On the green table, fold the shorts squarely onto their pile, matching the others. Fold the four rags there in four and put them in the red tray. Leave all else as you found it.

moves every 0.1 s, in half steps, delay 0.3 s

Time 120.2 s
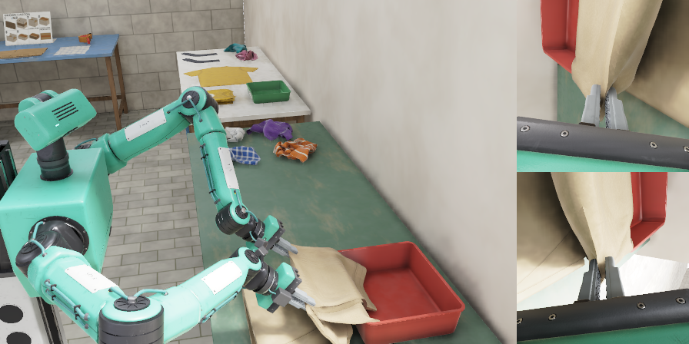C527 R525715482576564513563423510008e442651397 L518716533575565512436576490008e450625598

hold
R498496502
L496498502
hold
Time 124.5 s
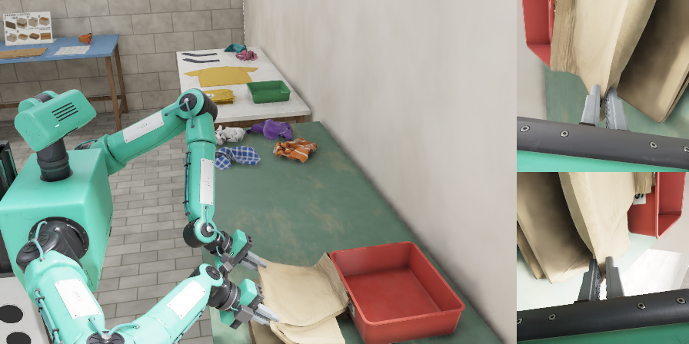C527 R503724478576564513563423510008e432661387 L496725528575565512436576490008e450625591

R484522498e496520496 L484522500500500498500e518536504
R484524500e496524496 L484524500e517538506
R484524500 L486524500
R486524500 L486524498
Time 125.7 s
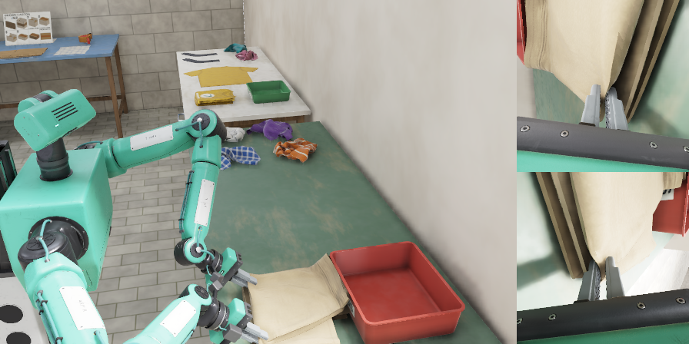C527 R497736477576564512563423510008e432669386 L490737527576564513437577490008e457641592

hold
R496498502500498504500 L496500502500500502500
R492498501499498506500 L494500501500500504500
R490496499499500506500 L492498501497500506500
R490496501498500504507 L490496499497500506508
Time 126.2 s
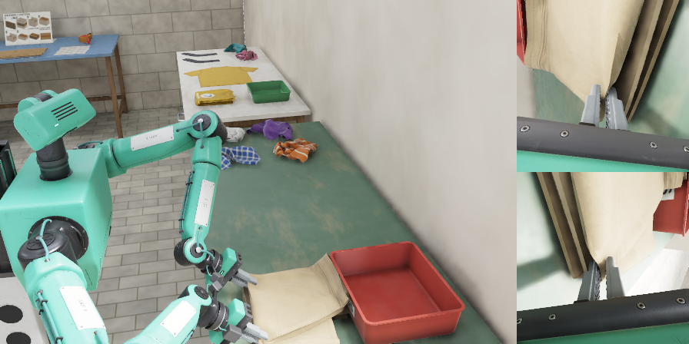C527 R497736477576564513563423510008e431668386 L489737527576564513437577490008e457642592

R492494501498500504500 L492494501
R496492502500500502512 L496492502500500502518
R500488500500500502500 L498490502500500502500
R498490502500500504500 L494494499499500506500
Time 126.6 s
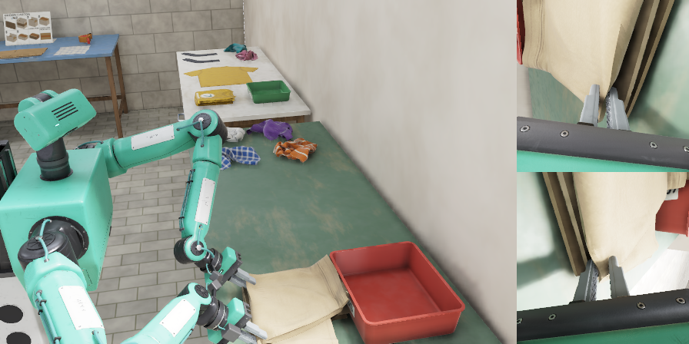C527 R495736476573567512566426511015e431668386 L488737527574567512434575489016e457641593

R494492501500500504500 L492494499499500506500
R488496501500500504500 L488496501500500504500
R484498498500500504500 L484500500500500504500
R478500497499500506500 L480500498500500504500
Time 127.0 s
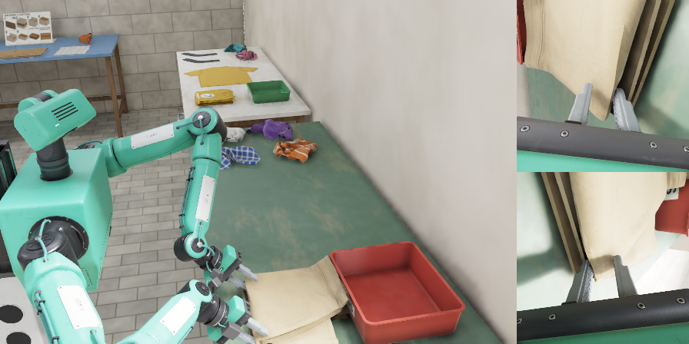C527 R495734476572569512568427511027e430667386 L488735527572569512432573489029e457640594

R474498497497500508500 L474500497499500506500
R472496497497500508500 L472496497499500508500
R474490497499500508500 L472490497497500510500e497490508
R474484497499500510500 L474484497497500510500
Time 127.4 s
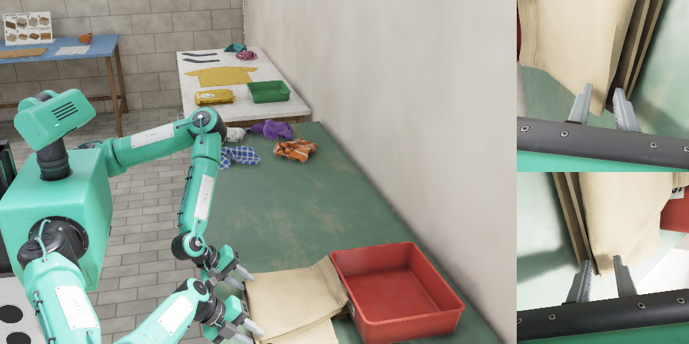C527 R491734476569572512571430512027e429667385 L484735526569571512430570489029e457640595

R476474499497500512500 L476474497499500512500
R480464500496502514500 L480464500498500514500
R490452501498502516500 L490454501496500516500
R498442502498500518500e500466504 L496444502496500518500
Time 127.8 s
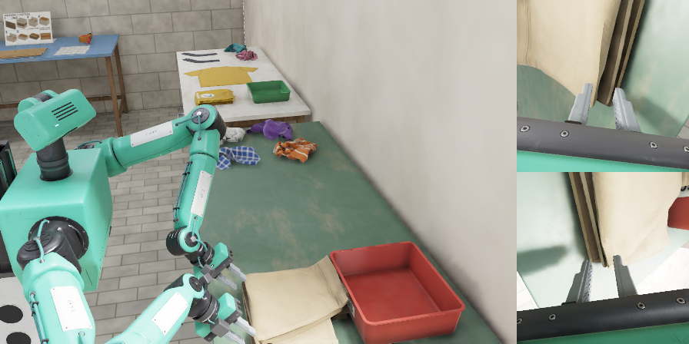C527 R486732475563577511575436513027e426665383 L479732525564577511424564488029e456638596

R508434501496500520500 L504434502496500520500
R516430504495500522500 L512430503495500524500
R522428505495500526500 L521428507495500526500
R525428507495500528500 L525430507497500528500e488486535
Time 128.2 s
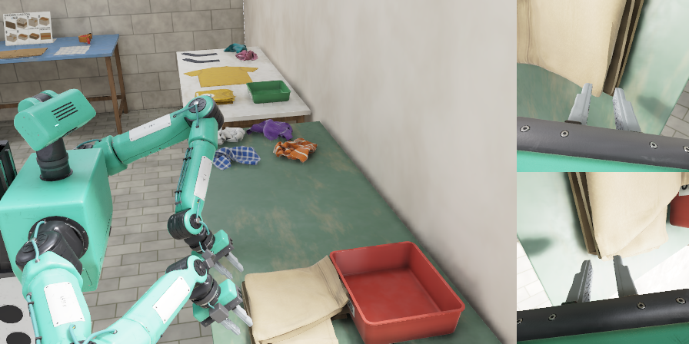C527 R486720474553584509583446514027e426659384 L478721525553584509417554486029e453632604

R527436507495500526500 L527438507497500526500
R526448505495500524500 L526446505495500524500
R520464504498502518500e525468527 L520464504496500518500
R512476503499502512500e516478518 L511478505499500510500
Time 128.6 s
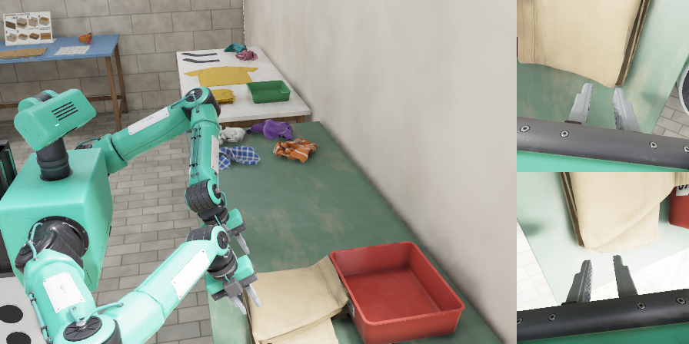C527 R491706476536593506592463515027e431650388 L483707527536593506408537485029e450629612

R504486502 L504488502500500504500
hold
hold
hold
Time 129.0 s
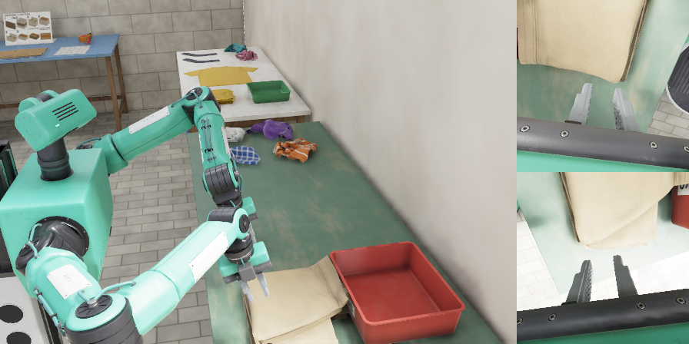C527 R494701476527596505595472515027e434646392 L487702527527596505405527485029e450630614

hold
hold
R498500502
hold
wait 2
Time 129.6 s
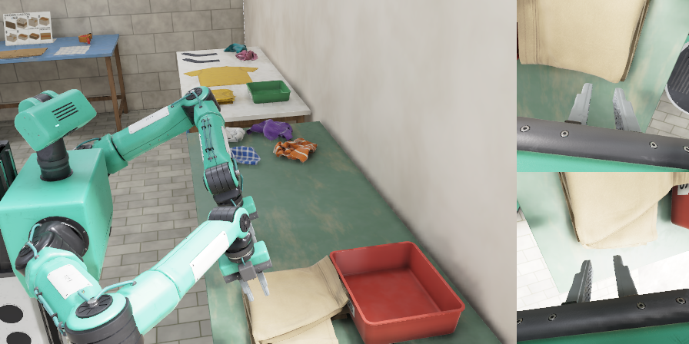C527 R494701476527596505595472515027e435646392 L487702527527596505405528485029e450630614

R505502507
R515506514500500498495
R526512523
R535514532500498496494
R544520539501498494500
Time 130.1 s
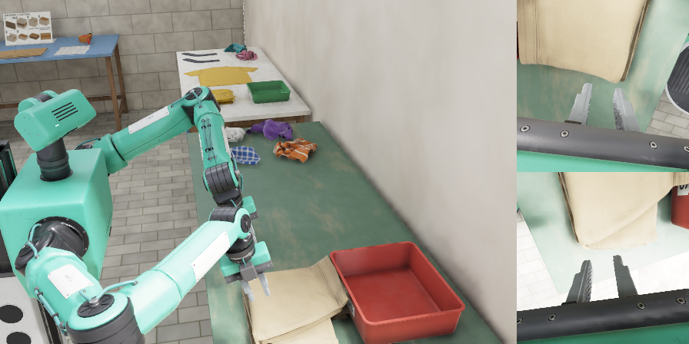C527 R496702477528596505595472515022e436646393 L487702527527596505405528485029e450630614

R549522542501500494495
R551524542501500494500
R553524544501500494497e547498548
R553526542501500494500e545498549
